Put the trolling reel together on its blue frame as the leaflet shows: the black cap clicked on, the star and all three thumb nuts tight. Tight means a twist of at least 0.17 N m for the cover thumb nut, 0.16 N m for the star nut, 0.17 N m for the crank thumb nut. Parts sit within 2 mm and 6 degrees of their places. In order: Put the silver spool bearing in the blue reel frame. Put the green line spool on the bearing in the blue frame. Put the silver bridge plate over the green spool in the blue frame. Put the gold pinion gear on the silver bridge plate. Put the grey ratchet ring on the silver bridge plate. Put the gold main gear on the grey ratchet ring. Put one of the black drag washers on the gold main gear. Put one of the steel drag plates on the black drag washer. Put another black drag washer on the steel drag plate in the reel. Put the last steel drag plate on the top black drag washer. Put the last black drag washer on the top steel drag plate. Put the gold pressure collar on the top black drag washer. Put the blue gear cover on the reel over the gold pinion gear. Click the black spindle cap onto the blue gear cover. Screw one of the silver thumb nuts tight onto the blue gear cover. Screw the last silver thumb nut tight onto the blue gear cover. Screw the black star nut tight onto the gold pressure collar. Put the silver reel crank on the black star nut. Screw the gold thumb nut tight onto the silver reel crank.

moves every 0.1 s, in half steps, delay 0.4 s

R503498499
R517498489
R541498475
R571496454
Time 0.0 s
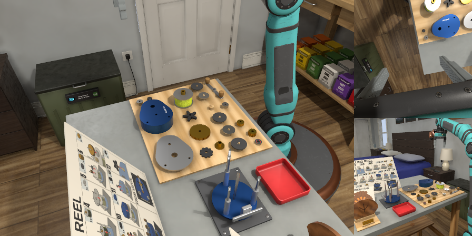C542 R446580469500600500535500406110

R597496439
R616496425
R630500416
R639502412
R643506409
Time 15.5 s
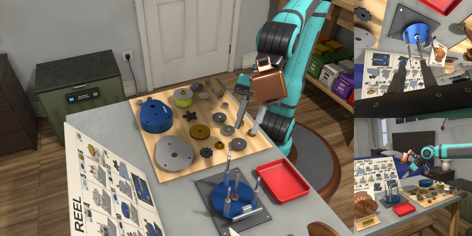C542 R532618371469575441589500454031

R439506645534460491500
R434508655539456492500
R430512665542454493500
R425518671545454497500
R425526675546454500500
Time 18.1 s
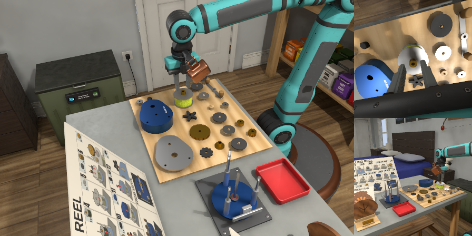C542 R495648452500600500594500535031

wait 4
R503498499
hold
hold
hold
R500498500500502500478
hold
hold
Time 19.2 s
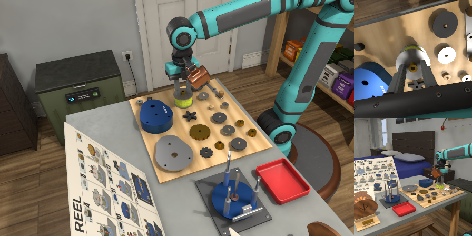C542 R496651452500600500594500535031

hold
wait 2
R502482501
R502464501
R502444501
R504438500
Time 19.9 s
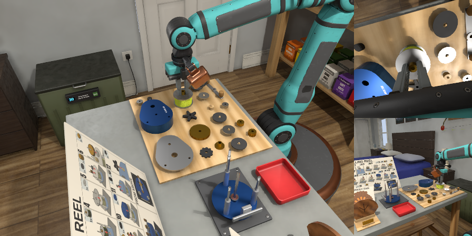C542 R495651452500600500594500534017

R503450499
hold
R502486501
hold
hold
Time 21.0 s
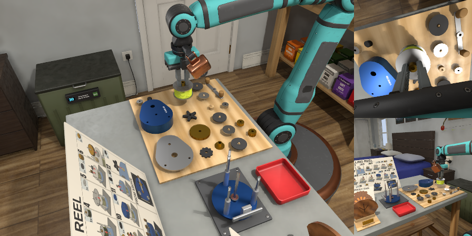C542 R496641452500600500594500534017

R540404369
R546422350
R549438340498498499500
R553450333
R553460328
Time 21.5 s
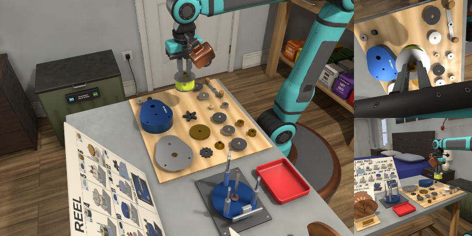C542 R499623440500600500594500534017

R554468327
R555476325
R555482325
R556486323
R556490323
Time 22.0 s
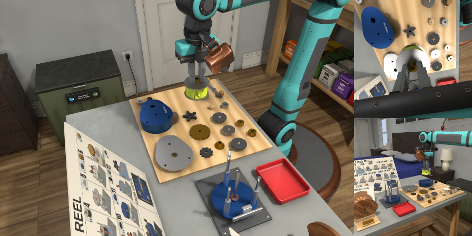C542 R508612408500600501594500535017

R555492325
R552496335
R547498348
R541500370
R535500394
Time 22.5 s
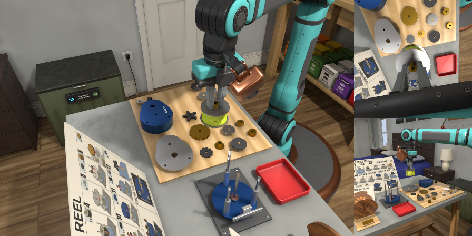C542 R519609374500600501594500535017

R524498431
R513498464
hold
hold
hold
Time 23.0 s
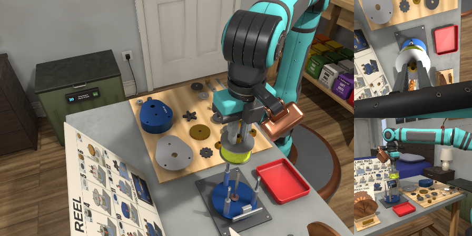C542 R527609347500600500594500535017

hold
hold
hold
R500496504
hold
hold
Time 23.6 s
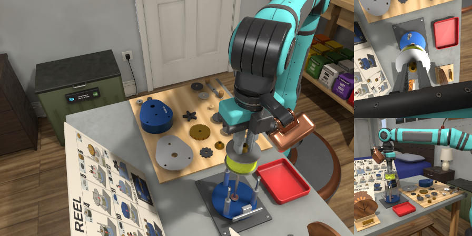C542 R528609344500600500594500535017

R500506504
R500516504
R500524504
R500528504
R502532505
R503534504
R501532503
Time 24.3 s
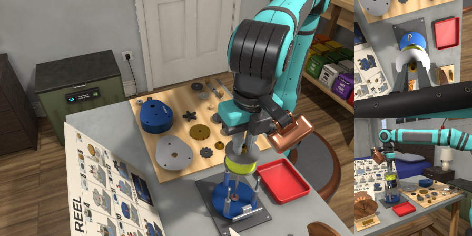C542 R528611344500600500594500535017

R501528503
R501526503
R501528503
R501540503
R501554503
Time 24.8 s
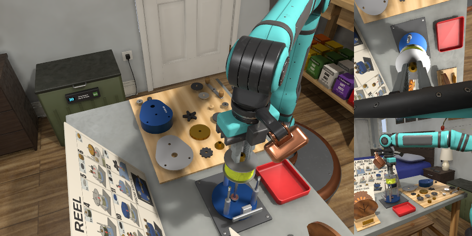C542 R528618344500600500594500535017

R501570503
R501578503
R503582504
R501578503499500502500
R500566504
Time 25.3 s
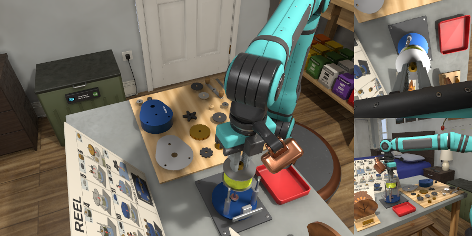C542 R528627344500600500594500535017

R500548504
R500528504
R500512504
hold
hold
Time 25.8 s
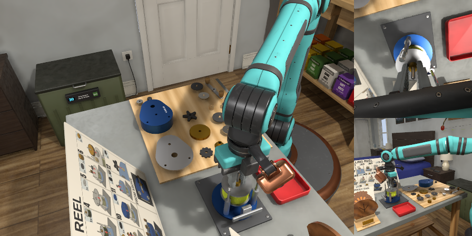C542 R528642344500600500594500535017

hold
R500498504500500500515
R500498504500500500510
hold
hold
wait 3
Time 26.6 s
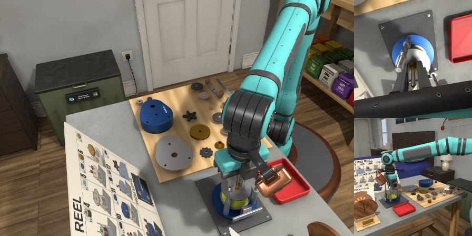C542 R528644344500600499594500535017

hold
R502498501
hold
R502498501
R503498499
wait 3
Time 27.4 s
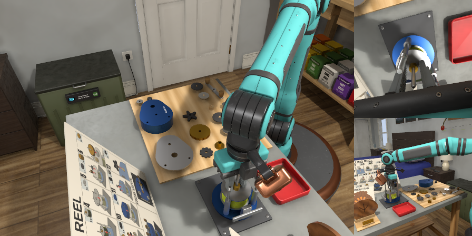C542 R528644344500600499594500535027

hold
R501468503
R501436503
R500398504
R498378508
R477384529504500502500
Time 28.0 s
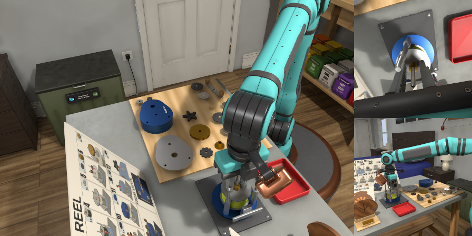C542 R528644344500600500594500535027

R454404555506500501540
R425436587508500502540
R407466608510500503540
R393486624511500504540
R389500628511500504534
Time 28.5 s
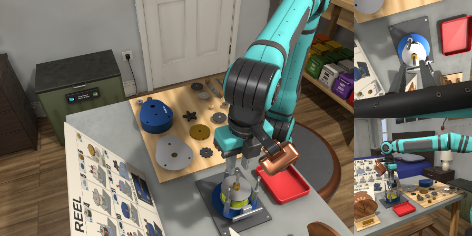C542 R525624347500600500594500535035

R386518629511500504500
R390536627511500506500
R398564615512500507500
R412590602512500507500
R432610579511500504500
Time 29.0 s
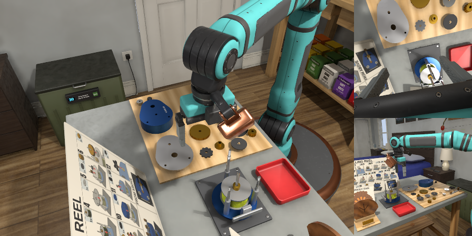C542 R505621369498600507594499535110

R452618558510500503500
R472612535507500504500
R487596520505500503500
R496564511
hold
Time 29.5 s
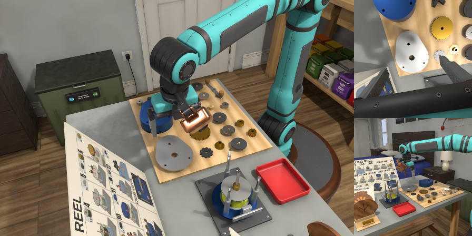C542 R488637387496599513594499535110

hold
R502502501
hold
hold
R500514504502500501500
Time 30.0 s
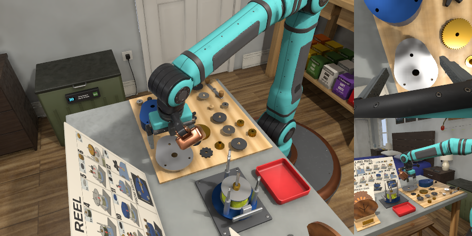C542 R486650390494599516594500535110

R498530508
R498544508
R497544505
R502536501
R503526495
hold
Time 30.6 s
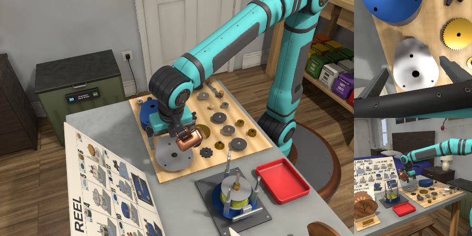C542 R486653390494598517594500535110

hold
hold
hold
R502498501499500502492
hold
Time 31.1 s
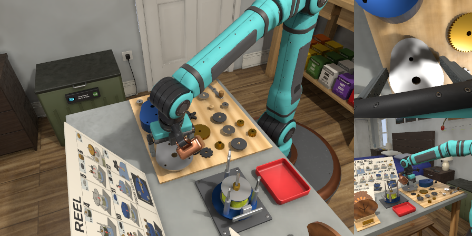C542 R486660390494598517594500535110

hold
hold
R501498503500500500492
hold
hold
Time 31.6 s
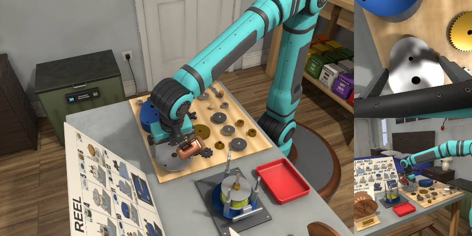C542 R486660390494598517594500535108

hold
hold
R501498503
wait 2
R501482503
R501464503
R501444503
R502436501
R502450501
R502468501
hold
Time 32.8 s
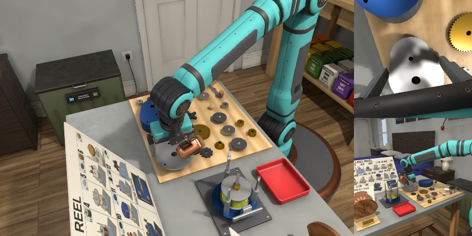C542 R486657390494598517594500535108

hold
hold
hold
R503470499
R506440497
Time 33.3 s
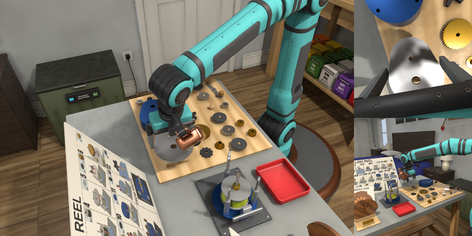C542 R486650390494598517594500535108

R517408486
R530390475
R551388453
R570394434
R590410415
R601428403
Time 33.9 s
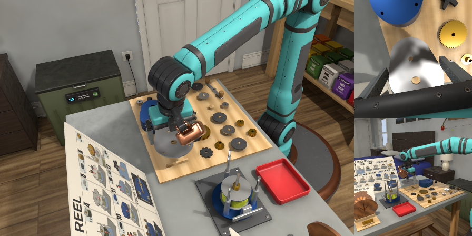C542 R487641388494598517594500535108

R609450396
R611466392499500497500
R607480396
R599488406
R584498421
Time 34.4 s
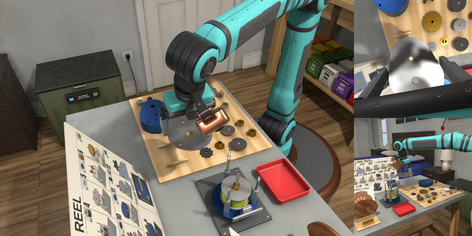C542 R502623374493598517594501535108

R569506437
R545508459
hold
hold
hold
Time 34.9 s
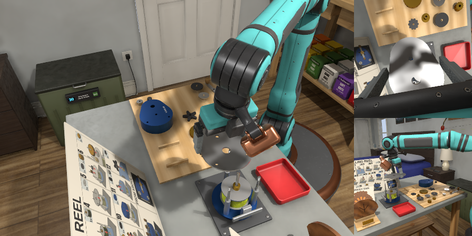C542 R521619355494598517594500535108

hold
R502502501
R502506501502500501500
R501512503
R501518503
R501524503
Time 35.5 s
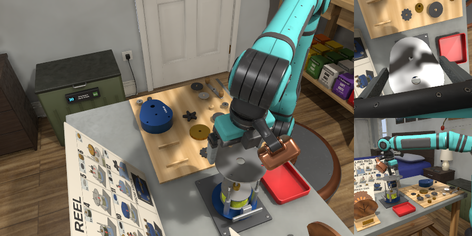C542 R525621351494598517594499535108

R501532503
R503536504
R503536504
R501530503
R501530503
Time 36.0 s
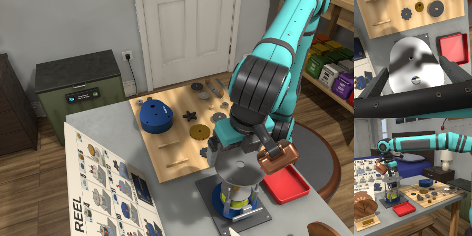C542 R525625351494598518594500535108

R501538503
R501548503
R501554503
R502552501
R501542503
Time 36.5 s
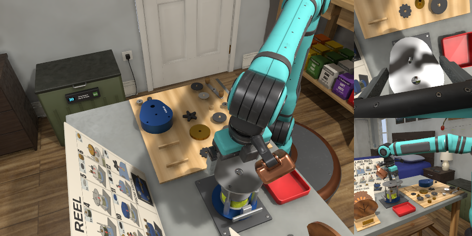C542 R525632351494598518594499535108

R501530503
R503516504
hold
hold
hold
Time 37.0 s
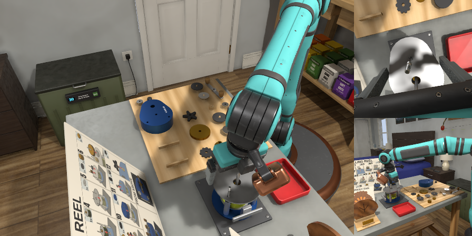C542 R525642351494598518594500535108

hold
R501498503500500500514
hold
hold
hold
hold
